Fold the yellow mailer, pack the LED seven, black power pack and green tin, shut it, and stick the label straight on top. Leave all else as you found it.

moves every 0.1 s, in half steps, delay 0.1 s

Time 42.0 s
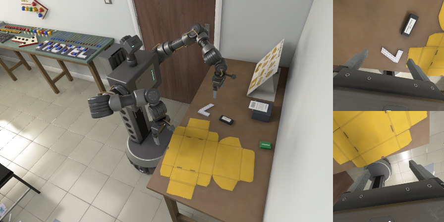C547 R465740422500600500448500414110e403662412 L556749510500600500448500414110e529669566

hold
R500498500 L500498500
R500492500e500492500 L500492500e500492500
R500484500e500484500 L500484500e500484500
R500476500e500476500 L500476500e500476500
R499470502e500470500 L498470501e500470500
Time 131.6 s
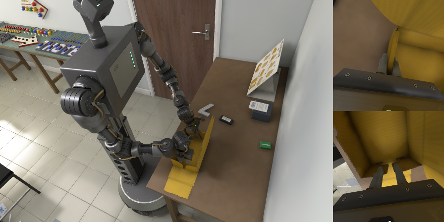C547 R490775398500600500591499459031e415723393 L519785447541589482460500408009e474716529

R502508499 L502538507502502501500
L503536505
L501532504
L501532504
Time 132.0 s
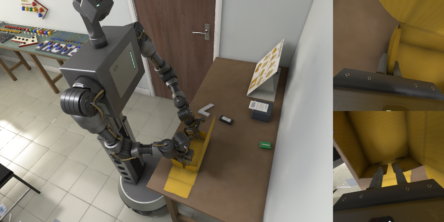C547 R490776398501600499591499459031e415723392 L519788448541590482460500408010e475716528

hold
hold
hold
hold
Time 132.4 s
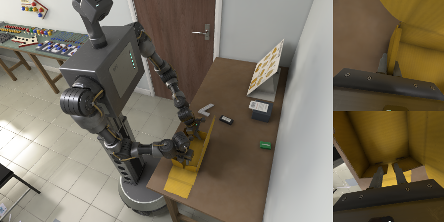C547 R490776398501600499591499459031e415723392 L519788448540590483460500408009e475716528

hold
R504500499499500498500 L501526502500502500495
R504486499493500488500 L502514501500502500495
R504468499488500474500 L502502499498500499495
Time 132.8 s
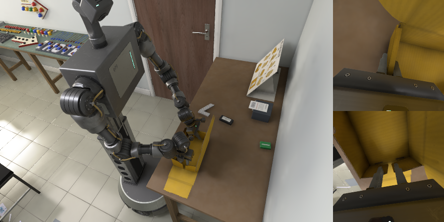C547 R490776398502600499591498459031e413724391 L519788448540590483460500408009e475716528

R501458496485500465500 L502498499
R493460494485502463514
R484470483494512469500
R480478474502522478500 L499498496
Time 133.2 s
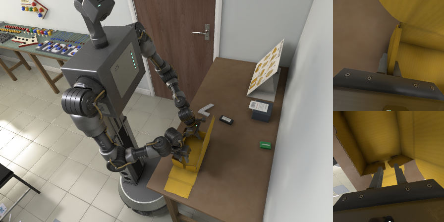C547 R490768397524596489588474460031e406723371 L520788448540590482460500408009e475716528

R479486463507530483500 L495500486
R476492458509534484500 L488500474
R473496453510536484500 L484500467
R472496449510538484500 L483500462
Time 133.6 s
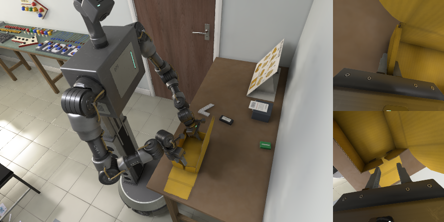C547 R486766391532594487576466445045e401721362 L519788445540590482460500408009e475716526

R472496449510536484500 L483500462
R474494452509536484500 L485500465
R475496454510536484500 L489504478500502500500
R476498452510536486500 L496508491
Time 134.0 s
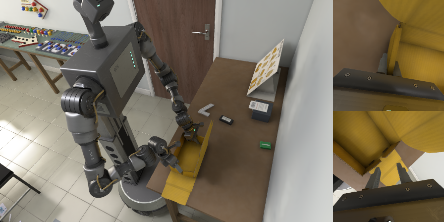C547 R480764380540590484553463424045e398711339 L515788438540590482460500408009e475717519

R474504450514534487500
R477510448517532490500 L500508500
R479518449523530492500e419498509
R479526447527530493500
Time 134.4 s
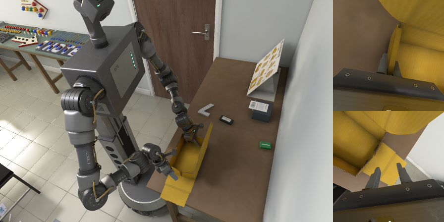C547 R476765370543589483531468411045e390706332 L515789437539590482459500409009e475717519

R482528443529528493500
R482530442528528495500
R482530442528528495500 L501508502
R482530443529528493500
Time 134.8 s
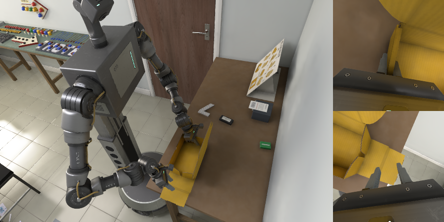C547 R472770361544589491514483402045e381704333 L515788437539590482459500409009e475717519

R482530443529528493500
R482528443529528493500
R484528442529528493500
R484530444529528493500
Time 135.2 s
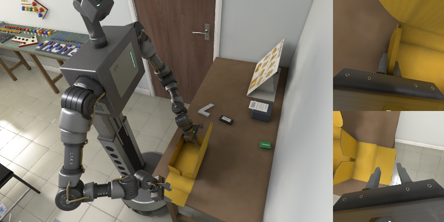C547 R469776350547588499495502400045e375700329 L515789437539590482459500409009e474717519

R485532446529528493500
R485538455528526495500
R491560471525516498500
R497582489524504502500
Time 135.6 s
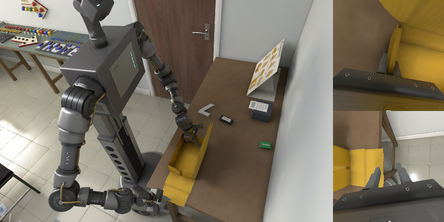C547 R466782340551585507477522405045e371698328 L515788437539590482459500409009e474717519

R502576501517496505500
R503554505511496505500
R501526504
hold
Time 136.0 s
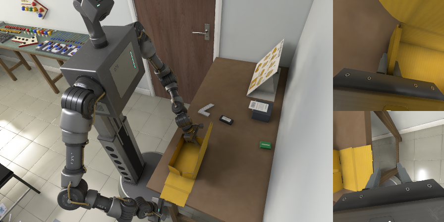C547 R466796339550585518476534409045e379703331 L515789437539590482459500409009e474717519

hold
R502500501
hold
R506500508
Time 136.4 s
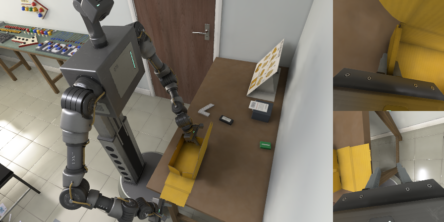C547 R465797339549585518476534409045e379703331 L515789437539590482459500409009e474717519

R510500523
R513494530
R509488521
R507474512
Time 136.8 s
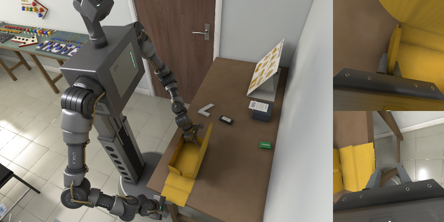C547 R467795342549585518476533409044e379704333 L515789437539590483459500409009e474717519

R505458512
R508442517
R510432525502498499500e485476477
R514428533501498496500e489480478
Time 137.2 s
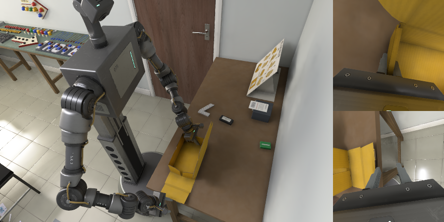C547 R468787344549585518475533409044e377702331 L515789437539590483460500409009e475717519

R517430538
R515448535501500498500
R511472522
hold
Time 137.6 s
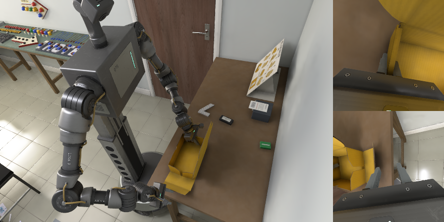C547 R470775350551584518476534409045e375698327 L515789437539590483459500409009e474717519

hold
hold
R510518511509494496500
R519536522519490491500
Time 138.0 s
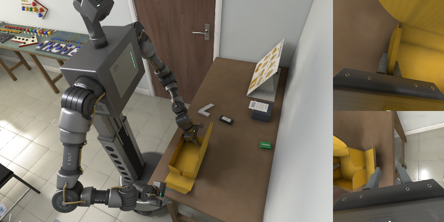C547 R471776351551584520477535409045e376699327 L515789437539590483459500409009e474717519

R526548534526488488500
R529546539524488488500
R528526543517490492500
R525502540505496497500
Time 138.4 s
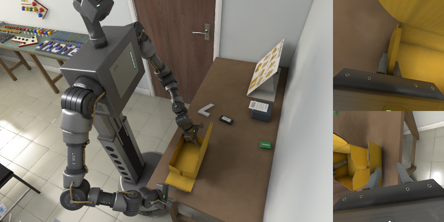C547 R476784357555575536487550415045e381704332 L515789437539590483460500409009e474717519

R520478532496502501500
R519466530487506501500
R519462530483508502500
R522460533481508501500
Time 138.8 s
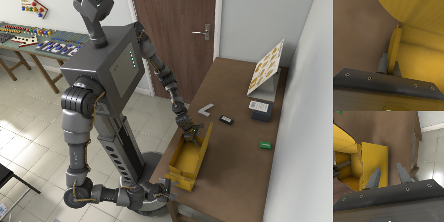C547 R479778364555578530485545412045e381706334 L515789437539590483460500408009e474717519

R524460535484508498500
R525462538485508496509
R527468540486508492500
R527470538486506492521
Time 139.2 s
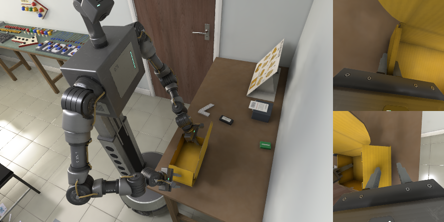C547 R483771371558579519482536408046e381709339 L515789437539590483461500408009e474717519

R530474541489506493500
R529476545493504496500
R520486532
hold
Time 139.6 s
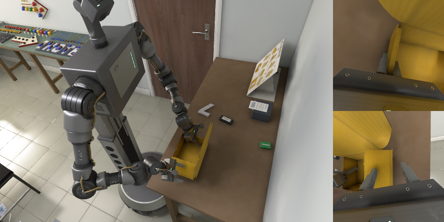C547 R488767378561578514480532407066e383713346 L515789437539590483460500408009e474717519

hold
R500500500
hold
R503506503502498501510
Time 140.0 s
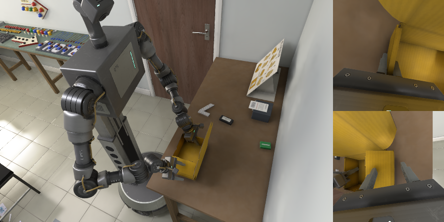C547 R488767379561578514480532407066e383713346 L515789437539590483460500408009e474717519

R508516508506496500500
R510524515508494500504
R512526526508496502500
R512526534503500505483
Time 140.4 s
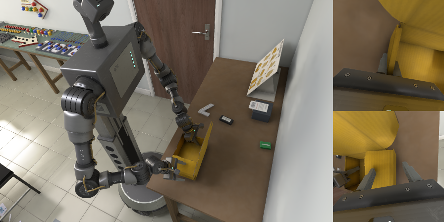C547 R490770381560577519483536408072e385714347 L515789437539590483460500409009e474717519

R511528542496506507500
R512528534487510511488
R507522519482512514500
R504514501484510514500
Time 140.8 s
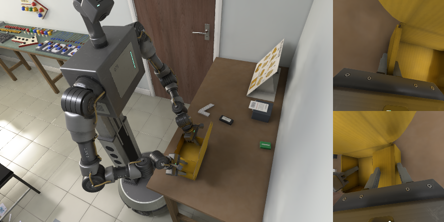C547 R492775388556582511476529407047e389718356 L515789437539590483460500409009e474717519

R503508497490506508500
hold
R501502498
hold
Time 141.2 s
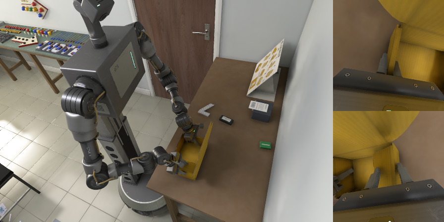C547 R492776388554584506473524407047e391719358 L515789437539591483460500409009e474718519

R501504498499502502497
R505514495490508508500
R508528494480512513495
R506538493474516520500
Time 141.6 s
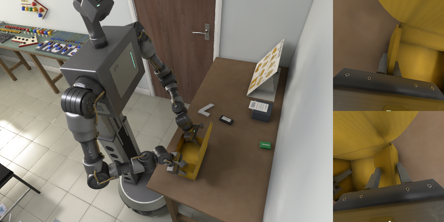C547 R493778387551586499468517407042e393720359 L515789437539590483460500408009e474717519

R503546495471518523500
R500542492469520523500
R499536489468518518466
R497522487478512511500
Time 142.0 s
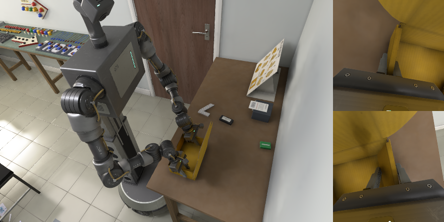C547 R492785385537590476456494410032e410719358 L515789437539591483460500408009e474717519

R498512493491504504500
R496512491
R496512491
R498512491492504506500
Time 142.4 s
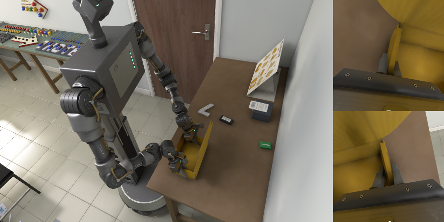C547 R491785384538589476456495410013e409719357 L515789438539591483459501409009e474717519

R501512496497502505500
R502514499502500501500
R502516499506498500500
R502522499506498500497
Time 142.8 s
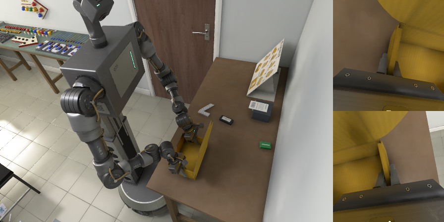C547 R491785384540590480458498409010e405720358 L515789438539591483459500409009e474717519

R503530497504500501500
R501534496
R501536496
R501534496
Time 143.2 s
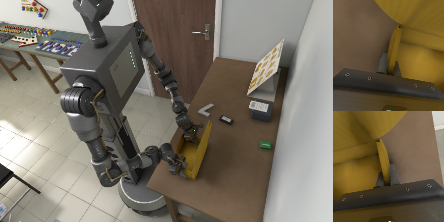C547 R492788384540590482459500409009e403720360 L515789438539590483459500409009e474717519

R501532496
hold
R501530496
hold
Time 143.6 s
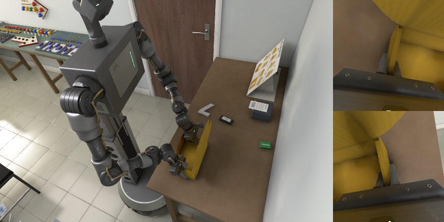C547 R492789384539590482459500409009e403720361 L515789438539590483459500409009e474717519

hold
hold
R501516498 L501504496
R500504500 L502502499
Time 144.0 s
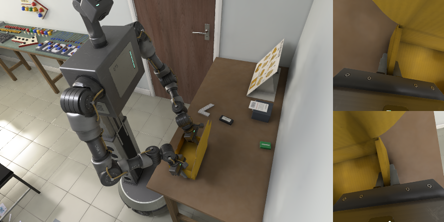C547 R492789384539590482459499409009e403721361 L515789438539590483459500409009e474717519

R503502503501500498500 L503500503
R510500509501498498500 L506500510499498498500
R525500523499492498500 L511500528499492498500
R540500536499486498500 L517500546499488498500
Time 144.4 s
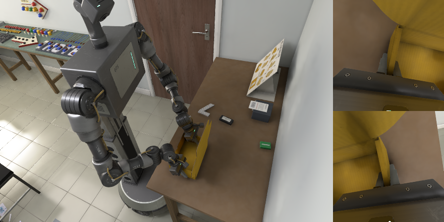C547 R493789385539590483461500408009e405721361 L516788440540590483461500408009e474717521

R548500544501484498500 L521500553499484498500e504492538
R547502541501486498500 L518502550501484498500
R532502527501490498500 L512502532
L505502514
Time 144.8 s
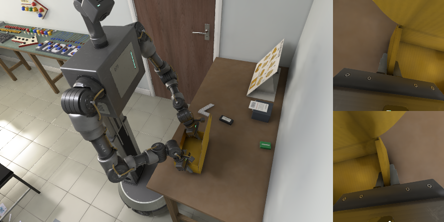C547 R501788392541590486469500405009e410721365 L519788448541590487469500405009e474717526

hold
hold
R500500500498500499521 L502500501498500499521
R500496500498502499500 L502496499
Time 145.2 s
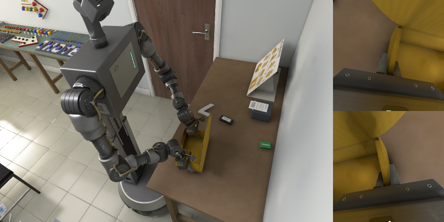C547 R502788393541590487470500405009e412721366 L519788449541590487470500405009e474717527

R500490500 L502490499
R496480501501500496500 L500480500499502498500
R487450503505496489500e474492464 L489450503491506494500
R475418508510492480500 L475418508482508489500
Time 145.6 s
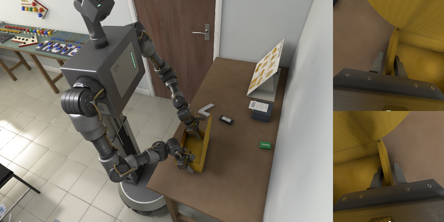C547 R501784393543589488470501405030e410721364 L519784449543589484469498405030e474716530

R466400510515488475500 L465400514474512489500
R462402504518486478500 L464404517473514493527e497472588
R457430468505490491500 L480434528493510502500e486488552
R455464428486498505500 L502470540518502511500e463516498
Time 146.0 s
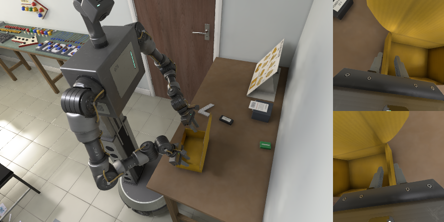C547 R493766393555584498478512403030e397718354 L513766453544584469461487409048e474711545

R454484401476504514500 L519494553528490512500e442532468
R458490400475506516500 L524506564526480511500e436532468
R471492432483504510500 L524512575514470508500
L525516583507462504500
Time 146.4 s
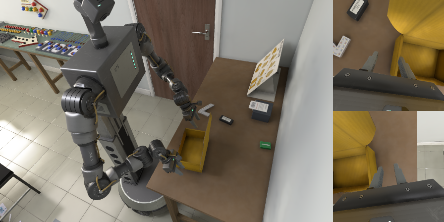C547 R486764376547587485476496403030e395712342 L517766464540591487472498404057e463716541

L526520588502458501500
L529520586502458501500
L527522584500458500500
L526520579500458500500
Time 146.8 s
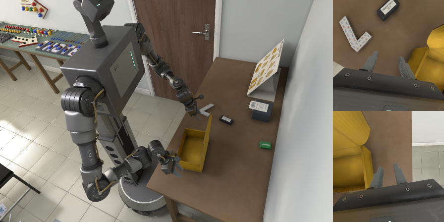C547 R485763376547587484476495403030e396712341 L521770478541591498496499400057e463714546

L526518581500456500500
L526518581501458502500
L525520583501458502500
L527520584500458500500
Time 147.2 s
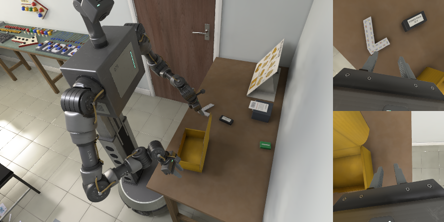C547 R485763375547587484475495403030e396712341 L527774496539591511528500404057e458714550

L527520584500456500500
L525516577502460501500
L516510550502474501500
hold
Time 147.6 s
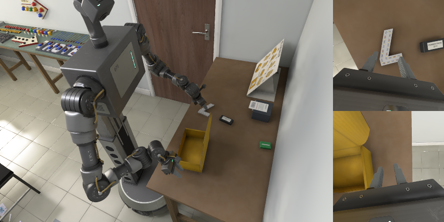C547 R485764375547587484475495403030e396712341 L531777510535592520550500414057e455715550

hold
L500500500
hold
hold
hold
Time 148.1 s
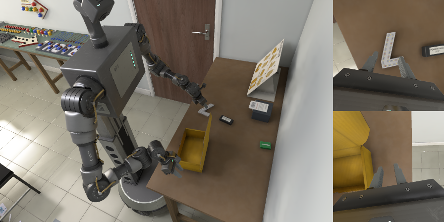C547 R485764375547587484475495403030e396712341 L532777511535591521552500414057e456714550

R496500501 L498500501
hold
hold
hold
L513536512e519494505
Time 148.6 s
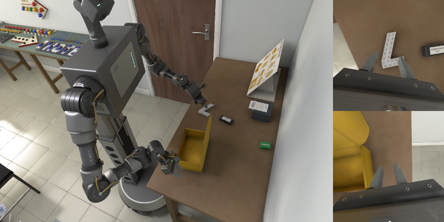C547 R485764375547587484475495403030e396712340 L531777511535591521552500414057e455714551

L527568522
L529572522
L521550514
L509524506
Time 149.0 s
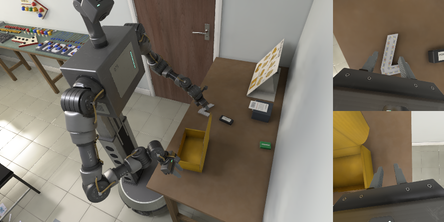C547 R485764376547587484475495403030e396712340 L536788514535591521552500414057e461713550

hold
hold
L500500500500500500469
hold
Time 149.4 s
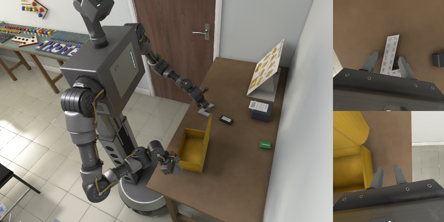C547 R485764375547587484475495403030e396712340 L536790515535591521552500414057e461713550

hold
hold
hold
hold
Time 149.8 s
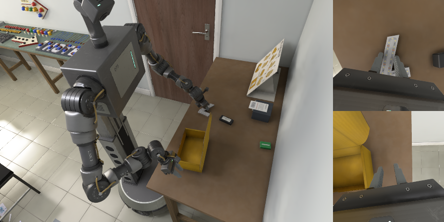C547 R485764375547587484475495403030e396712340 L537790515535591521552500414029e461713550

hold
L500500500500500500496
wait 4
L500478500500502500500
L496454501500504500500
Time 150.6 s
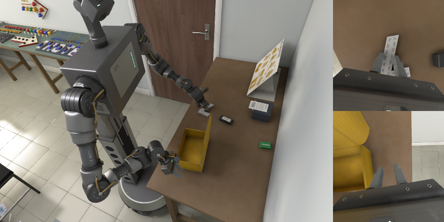C547 R485764375547587484475495403030e396712340 L536790515535591521552500414029e461713550

L472434505498512499500
L444428510499520498500
L419430516501528498500
L408436519501530498500
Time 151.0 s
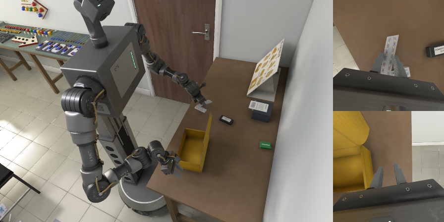C547 R485764375547587484475495403030e396712340 L528776516538591516541499409029e450712557

L400442517501532498500e425460573
L404446510501532498500e445446583
L417456484501534498500
L431468455498534499500e536440568
